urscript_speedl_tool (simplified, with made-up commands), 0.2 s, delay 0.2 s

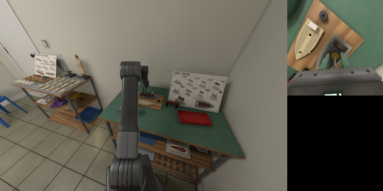R 5 542 796, 0 100 -1, -43 0 90, 34. Camera 603, 0 60 80, 100 0 0

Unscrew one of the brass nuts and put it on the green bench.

speedl(in_tool([-0.002, -0.001, 0.000, 0.00, 0.00, 2.14]), a=5)
rq_move(176)
